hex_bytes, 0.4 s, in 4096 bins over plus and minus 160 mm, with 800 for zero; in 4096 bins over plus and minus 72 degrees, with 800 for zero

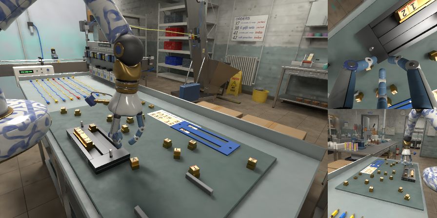R -107 272 450, -9 100 -1, 35 4 94, 30, tips 0 -23 147, 20 12 147, -20 11 147. Base. Camera 346, 2 35 94, 100 -4 0

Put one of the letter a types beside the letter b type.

5A86F186B8337FC64AC9E800800800800800800800800800800800800
